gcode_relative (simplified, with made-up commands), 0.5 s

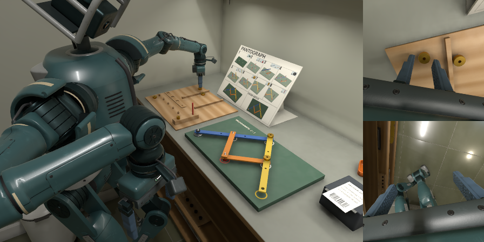R 311 -313 231, -1 0 -100, -38 -92 0, 110. L 232 785 45, 1 0 -100, 24 -97 0, 35. Base. Camera 466 -663 676, -20 83 -52, 97 22 -3

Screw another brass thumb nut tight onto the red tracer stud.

T2 G91 G1 X-0.1 Y-0.6 Z-20.1
